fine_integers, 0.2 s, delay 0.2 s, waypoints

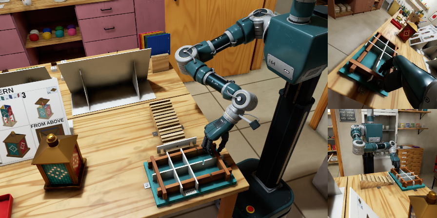R 447 108 66, 2 7 -100, 99 -16 1, 19, tips 14 30 124, 23 64 126, 6 63 125, -10 42 57, -22 41 52. Base. Camera 905 638 849, -33 -69 -64, -89 45 -3
44661,10770,6602,-23638,-20097,-882,1890,1426,2963,12418,2288,6362,12587,640,6342,12479,-967,4215,5723,-2214,4126,5214,0,0,0

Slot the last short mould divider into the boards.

46899,8536,9602,-21928,-21945,-874,1620,1490,3167,12413,2347,6071,12489,641,6158,12480,-965,3993,6640,-2093,3913,5972,3,-14,1
